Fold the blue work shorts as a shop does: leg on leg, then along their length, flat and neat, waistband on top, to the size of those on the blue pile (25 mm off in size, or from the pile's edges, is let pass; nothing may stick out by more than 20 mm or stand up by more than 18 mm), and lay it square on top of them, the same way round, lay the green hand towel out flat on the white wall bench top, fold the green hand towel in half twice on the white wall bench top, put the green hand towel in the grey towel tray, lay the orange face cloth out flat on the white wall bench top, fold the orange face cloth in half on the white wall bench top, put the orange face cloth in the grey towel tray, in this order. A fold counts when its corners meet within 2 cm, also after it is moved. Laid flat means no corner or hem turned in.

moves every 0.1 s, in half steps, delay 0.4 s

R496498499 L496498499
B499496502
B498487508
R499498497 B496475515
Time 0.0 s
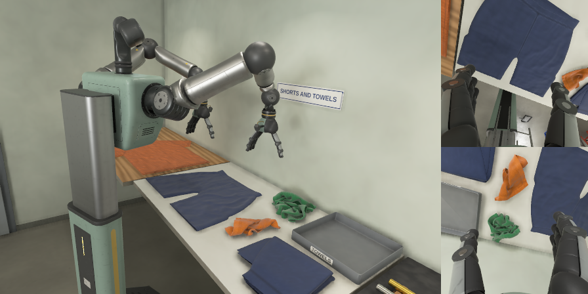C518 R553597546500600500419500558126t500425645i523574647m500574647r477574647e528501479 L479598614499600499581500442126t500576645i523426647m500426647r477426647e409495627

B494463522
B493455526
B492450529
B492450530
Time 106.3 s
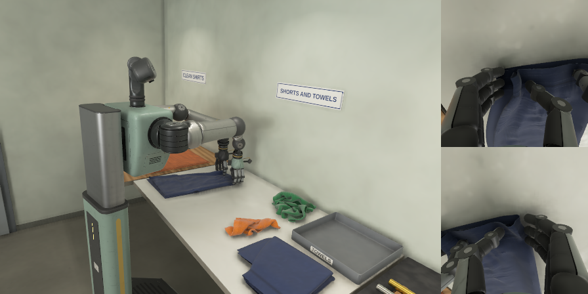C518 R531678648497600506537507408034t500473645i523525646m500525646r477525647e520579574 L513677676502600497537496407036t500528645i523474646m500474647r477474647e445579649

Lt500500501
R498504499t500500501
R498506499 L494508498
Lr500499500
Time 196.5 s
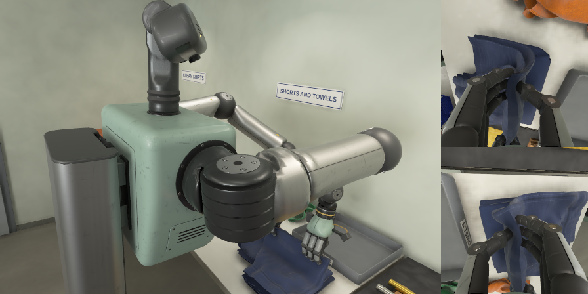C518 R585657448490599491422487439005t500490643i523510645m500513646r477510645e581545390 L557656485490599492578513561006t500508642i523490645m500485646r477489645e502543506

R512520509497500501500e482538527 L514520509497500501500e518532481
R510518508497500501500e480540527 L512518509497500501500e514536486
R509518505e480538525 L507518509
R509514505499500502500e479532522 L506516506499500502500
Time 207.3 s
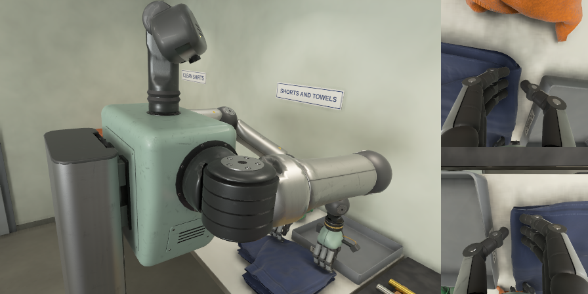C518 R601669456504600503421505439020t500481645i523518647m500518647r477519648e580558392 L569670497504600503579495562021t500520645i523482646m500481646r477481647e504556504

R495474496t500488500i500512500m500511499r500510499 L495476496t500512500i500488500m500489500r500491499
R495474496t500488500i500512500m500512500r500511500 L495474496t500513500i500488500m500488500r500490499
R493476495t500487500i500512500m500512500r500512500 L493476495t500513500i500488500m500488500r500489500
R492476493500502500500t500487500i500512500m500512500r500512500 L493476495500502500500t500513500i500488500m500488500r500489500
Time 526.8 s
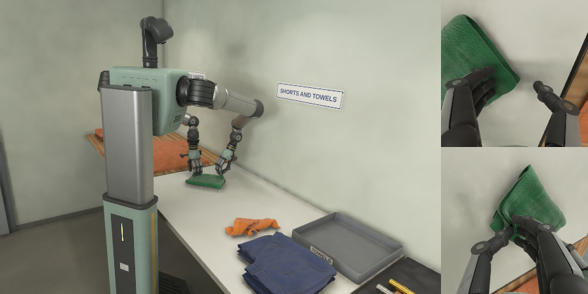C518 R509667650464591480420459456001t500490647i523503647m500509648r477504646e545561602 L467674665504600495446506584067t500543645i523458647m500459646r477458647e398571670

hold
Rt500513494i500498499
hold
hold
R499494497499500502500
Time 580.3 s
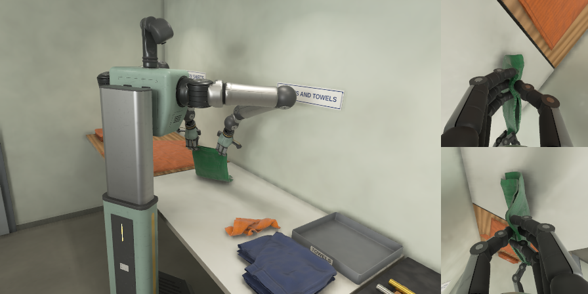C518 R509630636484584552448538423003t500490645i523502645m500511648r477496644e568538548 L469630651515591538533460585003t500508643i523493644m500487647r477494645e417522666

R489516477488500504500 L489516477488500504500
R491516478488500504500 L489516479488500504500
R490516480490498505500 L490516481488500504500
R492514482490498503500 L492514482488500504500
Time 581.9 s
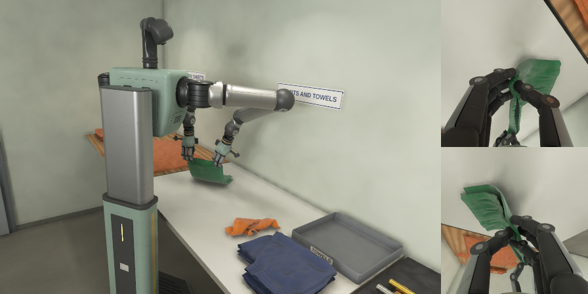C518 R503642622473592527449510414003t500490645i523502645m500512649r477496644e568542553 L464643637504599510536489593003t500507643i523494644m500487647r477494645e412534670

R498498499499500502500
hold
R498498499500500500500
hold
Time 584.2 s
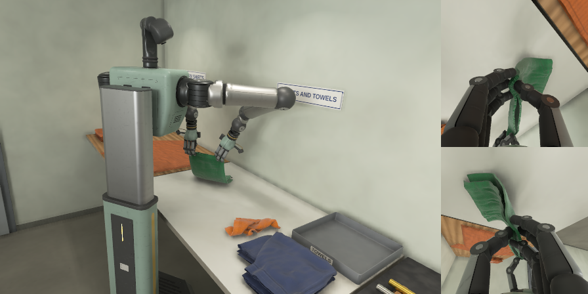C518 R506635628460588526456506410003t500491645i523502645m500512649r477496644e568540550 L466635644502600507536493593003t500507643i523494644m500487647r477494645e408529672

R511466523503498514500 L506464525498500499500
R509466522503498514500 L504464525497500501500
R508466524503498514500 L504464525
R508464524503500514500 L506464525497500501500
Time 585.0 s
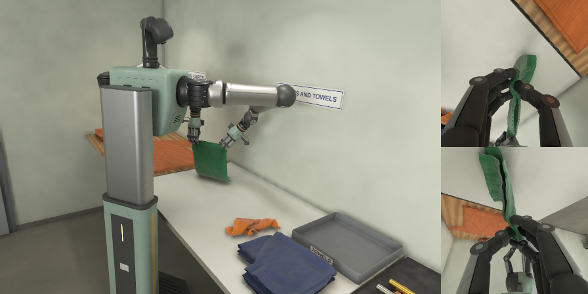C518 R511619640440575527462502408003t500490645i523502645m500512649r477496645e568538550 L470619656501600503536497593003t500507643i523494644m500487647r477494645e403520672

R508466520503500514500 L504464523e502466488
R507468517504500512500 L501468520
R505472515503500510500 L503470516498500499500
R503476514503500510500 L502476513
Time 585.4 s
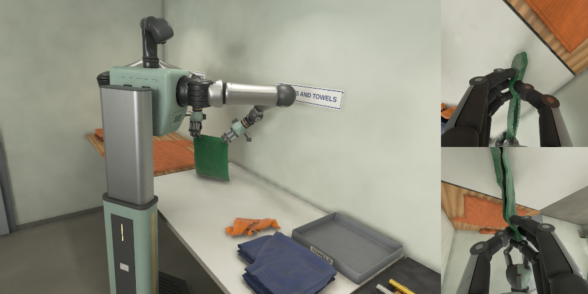C518 R514613644432568528463501407003t500490645i523502645m500512649r477496645e568537551 L472612661501600501536499593003t500507643i523494644m500487647r477494645e403514671

R503480510502500507500 L500482511
R501486504501500504500 L498488506
R499490502501500503500 L497492501499500502500
L497494501
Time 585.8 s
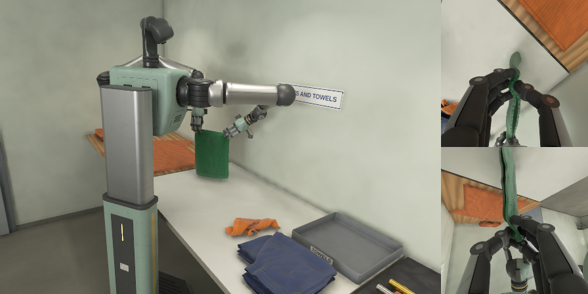C518 R515606648427561529463500407003t500490645i523502645m500512649r477495644e568537552 L473606665501600500536500593003t500507643i523494644m500487647r477494645e403509669

R498498499
hold
hold
hold
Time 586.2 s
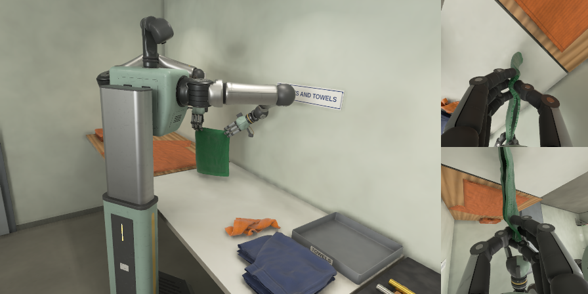C518 R516604650424559529464500407003t500490645i523502645m500512649r477494644e568537553 L473604666500600500536500593003t500507643i523494644m500487647r477494645e403507669

hold
hold
hold
hold
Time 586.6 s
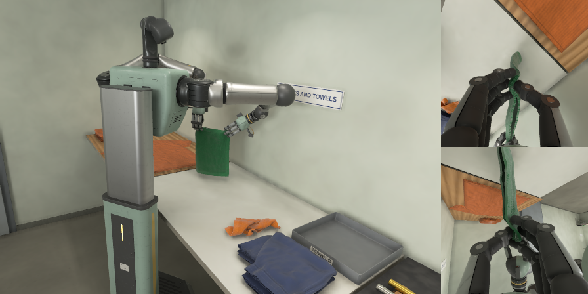C518 R516604650424559530464500407003t500490645i523502645m500512649r477494644e568537553 L474603667500600500536500593003t500507643i523494644m500487647r477494645e403507669

hold
hold
hold
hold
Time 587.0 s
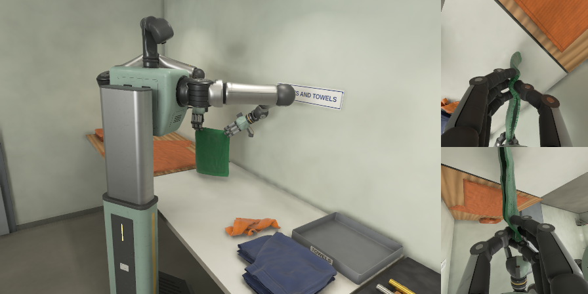C518 R516604650424559530464500407003t500490645i523502645m500512649r477494644e568537553 L474603667500600500536500593003t500507643i523494644m500487647r477494645e403507669

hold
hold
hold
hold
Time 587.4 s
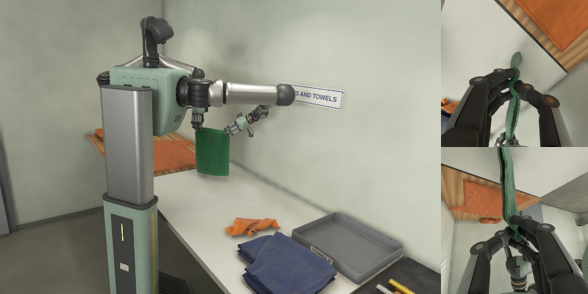C518 R516604650425559530464500407003t500490645i523502645m500512649r477494644e568537553 L474604667500600500536500593003t500507643i523494644m500487647r477494645e403507669

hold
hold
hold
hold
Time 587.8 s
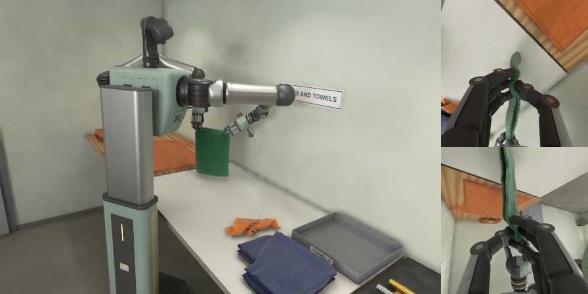C518 R516604650425559530464500407003t500490645i523502645m500512649r477494644e568537553 L474604667500600500536500593003t500507643i523494644m500487647r477494645e403507669

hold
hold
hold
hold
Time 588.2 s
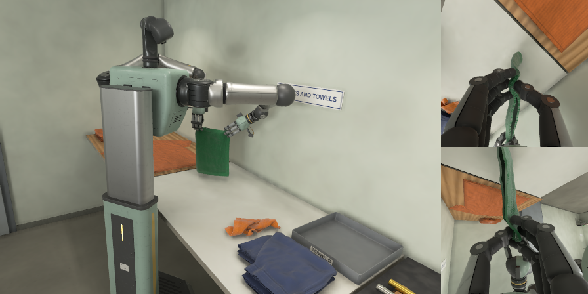C518 R516604650425559530464500407003t500490645i523502645m500512649r477494644e568537553 L474603667500600500536500593003t500507643i523494644m500487647r477494645e403507669

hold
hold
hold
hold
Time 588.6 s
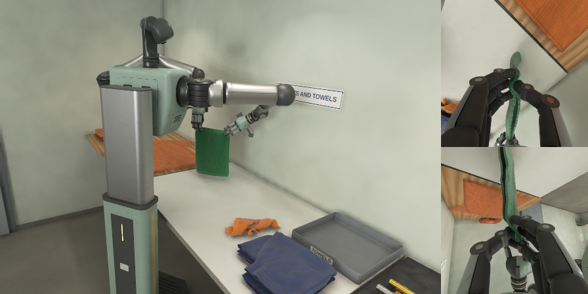C518 R516604650425559530464500407003t500490645i523502645m500512649r477494644e568537553 L474603667500600500536500593003t500507643i523494644m500487647r477494645e403507669

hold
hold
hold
R496498499 L494498498
R496500499
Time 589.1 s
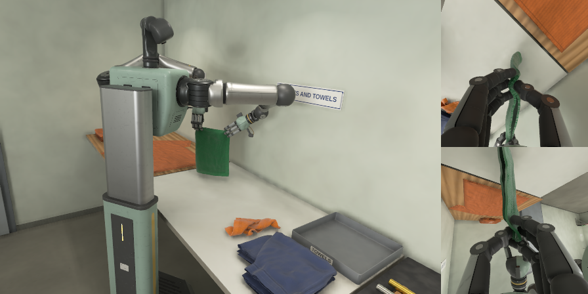C518 R516604650425559530464500407003t500490645i523502645m500512649r477494644e568537553 L474603667500600500536500593003t500507643i523494644m500487647r477494645e403507669

R494504500 L494496498502500501500
R494506500499500502500 L494494500
R494508500 L494492500501500503500e507490492
R491512501502500501500e498500512 L494492500502500505500e511484487
R489514502 L492490499502500505500e514480484
R487514502 L491488501502500505500e514480484
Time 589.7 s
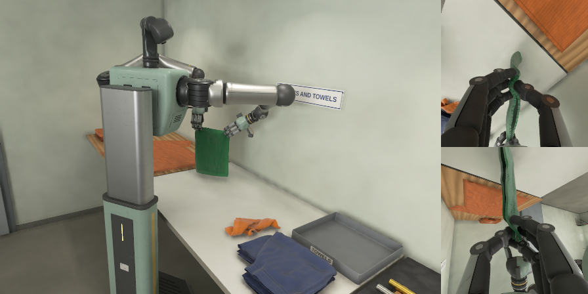C518 R516605650425559530464500407003t500490645i523502645m500512649r477494643e568537553 L473603667499600500536500593003t500507643i523494644m500487647r477494645e403507668

R483518500 L491486501502500505500e516484486
R482520502499500502500 L489486500502500507500
R481518506 L489486500502500507500
R481518506 L491486501504500508500e518484481
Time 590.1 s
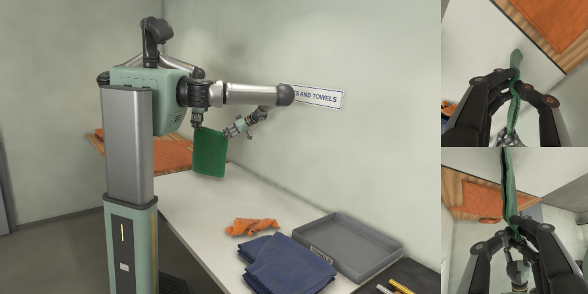C518 R514608651424558530464500407003t500490645i523502645m500512649r477494643e568538555 L472602667496600502536500593003t500507643i523494644m500487647r477494645e405502665

R479516505502500501500 L491486501504500508500e519478477
R477518504 L491484501504500508500e519478477
R476516506 L491484501502500505500e517486483
R476516506 L489486500502500505500
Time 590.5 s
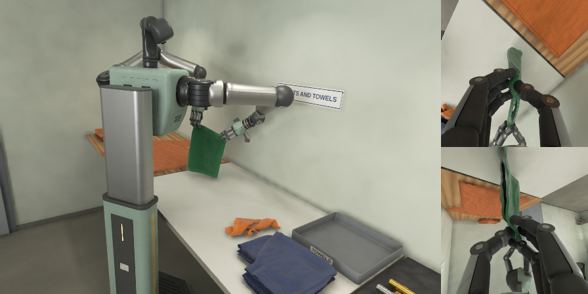C518 R511612652423557529464499407003t500490645i523502645m500512649r477494643e567540558 L471599667491600503536500593003t500507643i523494644m500487647r477494645e408499662

R474514508 L489486500504500508500r500503499
R471514509502500501500 L491486501504500508500
R472514507 L491486501502498507500
R472512507 L489486500502500507500e518486479
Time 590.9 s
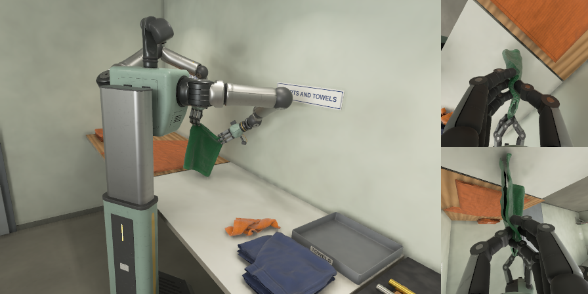C518 R506616654423556530464500407003t500490645i523502645m500512649r477494643e567542561 L469596668486599506536500593003t500507643i523494644m500487647r477494645e410495659

R471510509 L489486500504500508500e518480475
R469510508499500502500 L489484500504500506500e517484476
R469510510 L489486502504500506500e516492480
R469510510 L489486500502500507500
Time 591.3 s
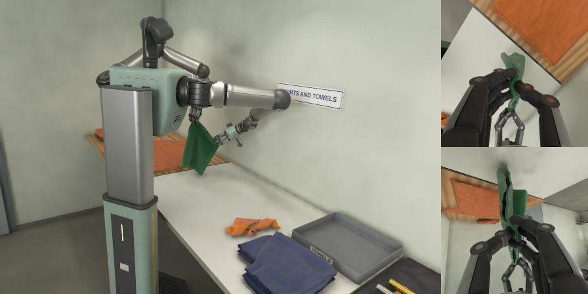C518 R501620656422556530464500407003t500490645i523502645m500512649r477493643e566544563 L468594669481598507536500593003t500507643i523494644m500487647r477494645e412494656

R469508510502500501500 L491486501502500507500
R469506508 L493486502502500505500
R474504508 L491488501502500505500
R476502506 L492490499502500505500
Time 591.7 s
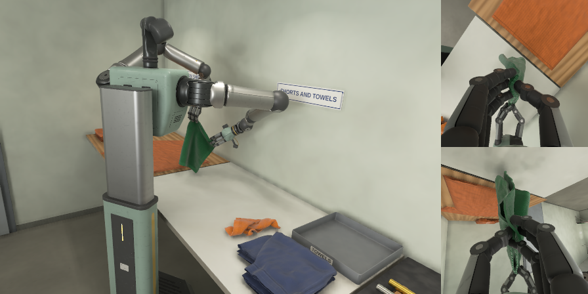C518 R495622658422555530464500407003t500490645i523502645m500512649r477493643e565546568 L466591669475596510536499593003t500507643i523494644m500487647r477494645e415490651

R479502505 L494490500
R484500503 L494492500501500503500
R489500502 L494494500
hold
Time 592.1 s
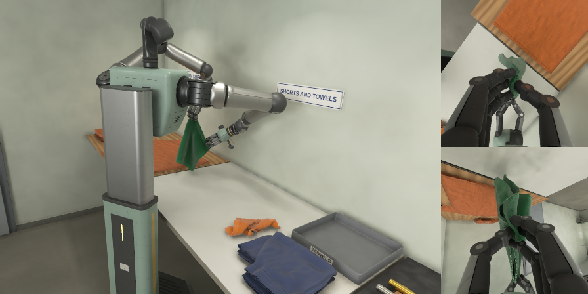C518 R489624660421554530464500407003t500490645i523502645m500512649r477493643e564548571 L465589670471595512536500593003t500507643i523494644m500487647r477494645e417489649

R496498501 L496496499
R496498499
hold
hold
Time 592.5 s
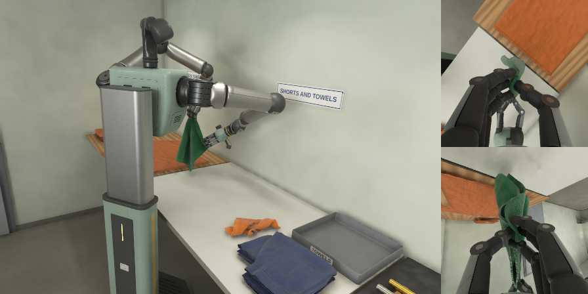C518 R486624661421554530464500407003t500490645i523502645m500512649r477493643e564549573 L464588670469594512536500593003t500507643i523494644m500487647r477494645e419489647

hold
hold
hold
hold
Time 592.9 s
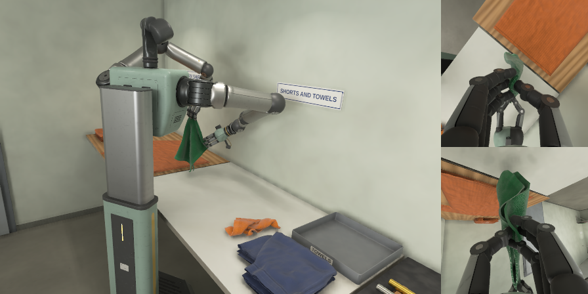C518 R486624662421554530464500407003t500490645i523502645m500512649r477493643e564549573 L464588670469594512536500593003t500507643i523494644m500487647r477494645e419488647

R496496501500502500500
R493492502
R491492501
R489494502r500501501
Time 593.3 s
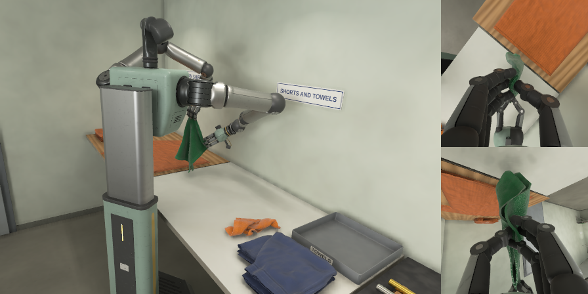C518 R486624662421554530464500407003t500490645i523502645m500512649r477493643e564549573 L464588670469594512536500593003t500507643i523494644m500487647r477494645e419488647

R489496502t500509495i500499499m500491496r500506502
R491498501t500505498i500502500m500493497r500510503
R491502501t500497500i500508501m500499498r500516503
R489504500t500499500i500505501m500496498r500513503
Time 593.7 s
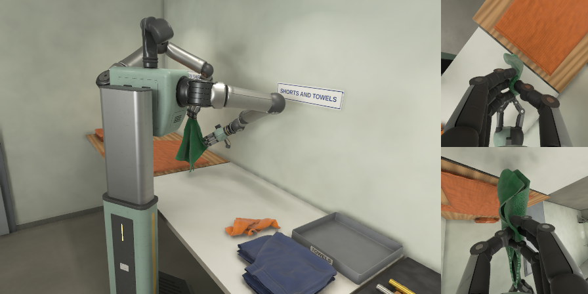C518 R485623662422554531463500407003t500490645i523502645m500512649r477493643e564549573 L464588670469594512536500593003t500507643i523494644m500487647r477494645e419488647

R489506500t500496500i500507501m500499498r500515502
R489506502t500499500i500503501m500497498r500511502
R489506502t500495499i500505500m500500498r500514501
R491506501t500497500i500502500m500499499r500509502
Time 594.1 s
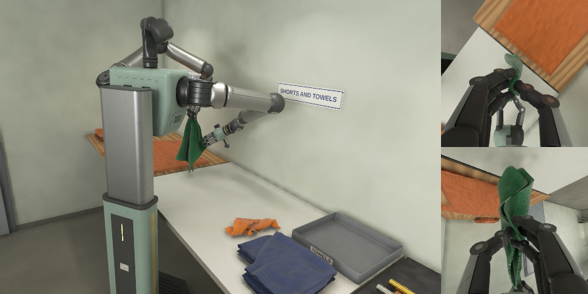C518 R483623663422554531464500407006t500489645i523507646m500513648r477502645e563549575 L464588670469594512536500593003t500507643i523494644m500487647r477494645e419488647

R494504500t500494500i500504500m500504499r500510501
R494502500t500498500m500503500r500506501
R494502500t500496500i500505500m500506501r500502500
R494500500t500494500i500508500m500508501r500501499
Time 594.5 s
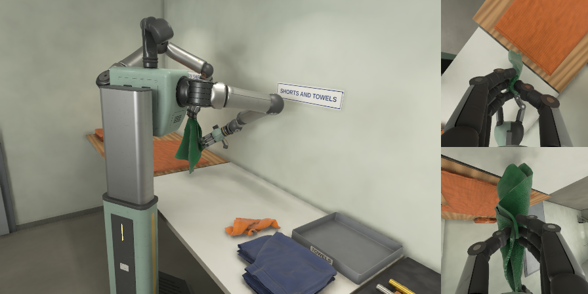C518 R482625663422554531464500407008t500486645i523511647m500512647r477514646e562550576 L464588670469594512536500593003t500507643i523494644m500487647r477494645e419488647

Rt500490500i500510500m500511501r500504499
R496498499t500488500i500512500m500512500r500507499
Rr500507500
hold
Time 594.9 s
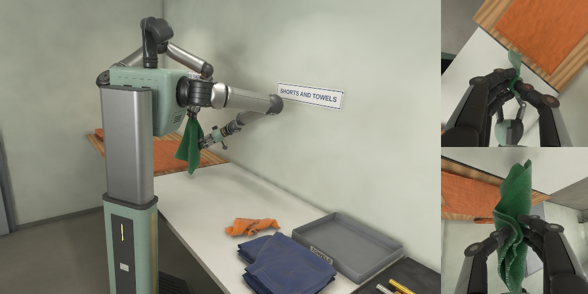C518 R481626664422554531463500407015t500482645i523515647m500515646r477522647e562551577 L464588670469594512536500593003t500507643i523494644m500487647r477495645e419488647

hold
hold
hold
hold
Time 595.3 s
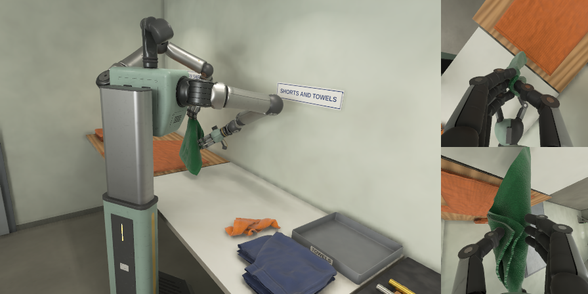C518 R481626664422554531463500407038t500471645i523527647m500527647r477527646e562551577 L464588670469594512536500593003t500507643i523494644m500487647r477495645e419488647

hold
hold
hold
hold
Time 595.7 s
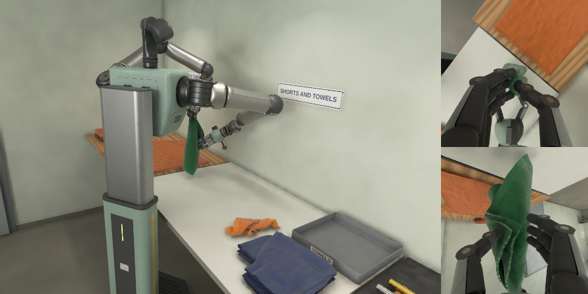C518 R481626664422554531463500407043t500469645i523529647m500529647r477529647e562551577 L464588670469594512536500593003t500507643i523494644m500487647r477495645e419488647

hold
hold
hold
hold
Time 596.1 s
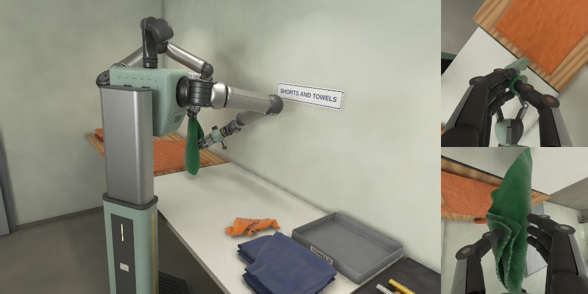C518 R481626664422554531463500407043t500469645i523529647m500529647r477529647e562551577 L464588670469594512536500593003t500507643i523494644m500487647r477495645e419488647

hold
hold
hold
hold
